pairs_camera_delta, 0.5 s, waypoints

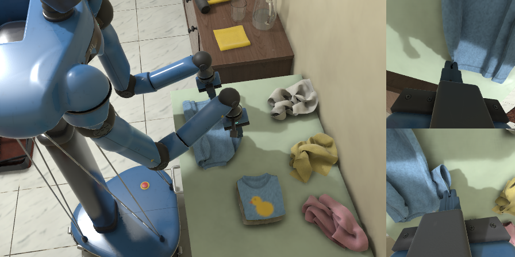R 178 18 1575, 24 55 80, 96 -25 -12, 2. L 84 -135 1727, 22 55 81, -97 23 10, 3. Base. Camera 2172, -5 -58 -81

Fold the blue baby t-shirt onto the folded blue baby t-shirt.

R: position x=-52 y=+8 z=-11 rotation rx=+0.0 ry=+0.3 rz=-0.1 grip=-2 | L: position x=-16 y=+2 z=-3 rotation rx=+0.0 ry=+0.2 rz=-0.2 grip=-3 | base forward=+0 left=+0 turn_left=+0.0
